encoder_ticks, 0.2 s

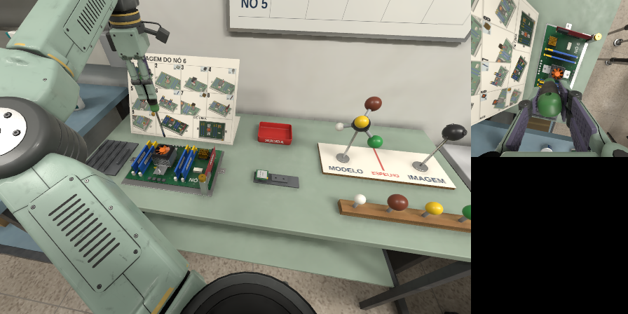R joints -68 111 72 64 77 114 75, 707 321 266, 0 0 -100, -97 -23 0, 32. Torso joints 599. Base. Head 9 46. Camera 236 12 530, 69 10 -72, 15 -99 0
1273,3311,2872,2771,2928,3349,2900,32,599,0,0,2048,2146,2569

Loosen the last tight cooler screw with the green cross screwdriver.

1303,3304,2868,2737,2953,3357,3212,23,599,0,0,2048,2146,2569
